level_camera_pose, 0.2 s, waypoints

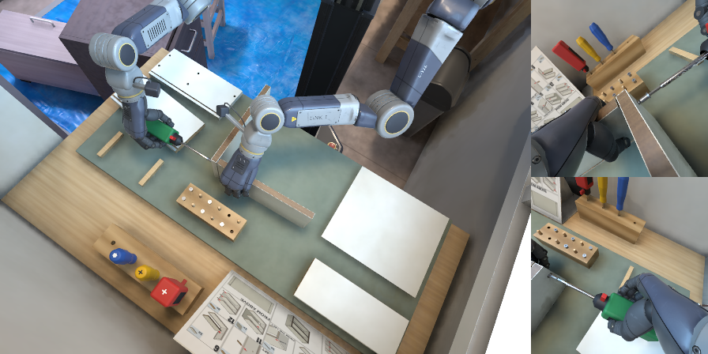R -213 725 389, 46 87 18, -45 41 -79, 37, tips 14 20 125, 21 71 126, 4 72 126, -13 72 122, -28 70 109. L -29 775 272, 0 100 -1, 53 0 85, 9, tips 16 -27 124, 21 -52 125, 7 -52 126, -12 -52 122, -28 -51 109. Base. Camera 840, 7 93 35, 100 -7 0
R447681347546587518455541421037t500500500i500500500m500500500r500500500l500500500 L493694318500600499553500585009t500500500i500500500m500500500r500500500l500500500 B500500500

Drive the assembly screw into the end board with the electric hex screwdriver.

R448681346548586518455542421022t509530491i500485497m501494498r501497500l501498500 L493696319500600499553501585000t505454476i498524487m499515491r501506497l501502499
